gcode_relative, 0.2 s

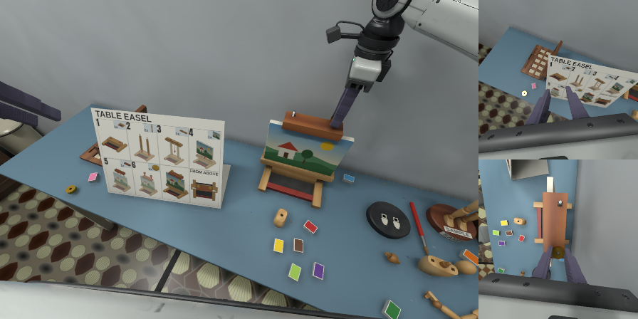R 581 -224 280, 0 0 -100, 94 -35 0, 30. L 421 452 361, 48 0 -88, 26 -96 14, 40. Base. Camera 146 7 607, 63 6 -78, 9 -100 0

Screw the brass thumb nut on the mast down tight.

T1 G91 G1 X0.0 Y0.0 Z0.0 A0.0 B0.0 C-22.1 S1.2
